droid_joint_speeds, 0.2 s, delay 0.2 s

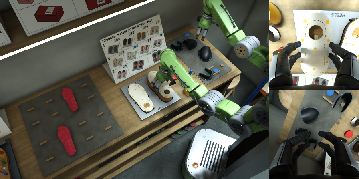R joints 29 -17 92 43 73 -163 -46, 441 -397 183, 0 0 -100, 0 100 0, 24, tips 18 -20 147, 18 20 146, -18 20 147, -18 -20 147. L joints -25 15 42 50 129 136 30, 540 -19 71, 0 0 -100, 56 83 0, 73, tips 19 47 147, 18 -42 147, -18 -46 146, -18 51 147. Torso joints 747. Base. Camera 365 736 1192, 24 -49 -84, -91 -43 0

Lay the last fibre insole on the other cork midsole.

[0.00, 0.00, 0.00, 0.00, 0.00, 0.00, 0.00, 0.81, 0.000, 0.000, 0.000, 0.000, 0.000, 0.000, 0.000, 0.000, 0.000, 0.000, 0.000, 0.000, 0.02, 0.06, -0.17, 0.00, 0.12, -0.18, 0.11, 0.54, 0.000, 0.000, 0.000, 0.000, 0.000, 0.000, 0.000, 0.000, 0.000, 0.000, 0.000, 0.000, 0.000, 0.000, 0.000, 0.00]
